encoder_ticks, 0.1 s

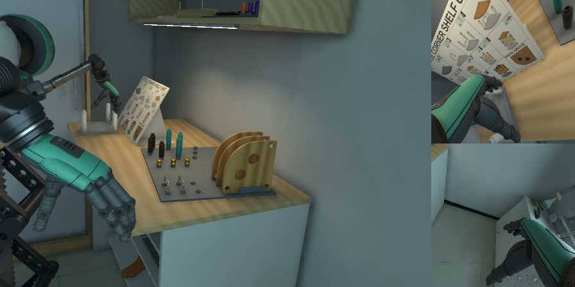R joints -4 54 42 103 64 -87 -12, 401 -548 1035, 0 0 -100, 100 0 0, 96, tips 15 -12 123, 21 106 124, 4 106 125, -13 107 122, -28 104 102. L joints -27 34 61 118 35 -97 1, 208 614 949, -33 5 -94, -77 -59 24, 96, tips 15 13 123, 21 -106 124, 4 -106 125, -12 -107 122, -27 -101 104. Torso joints 301. Base. Camera 520 -1007 1303, 12 95 -29, 99 -10 8
1998,2660,2530,3217,2777,1055,1909,96,15,-12,123,21,106,124,4,106,125,-13,107,122,-28,104,102,1740,2438,2738,3389,2448,942,2063,96,15,13,123,21,-106,124,4,-106,125,-12,-107,122,-27,-101,104,301,0,0,2048

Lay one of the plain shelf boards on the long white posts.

1998,2660,2530,3217,2778,1055,1909,96,15,-12,123,21,106,124,4,106,125,-13,107,122,-28,104,102,1752,2484,2704,3381,2558,947,1842,96,15,13,123,21,-106,124,4,-106,125,-12,-107,121,-28,-103,102,301,0,0,2048
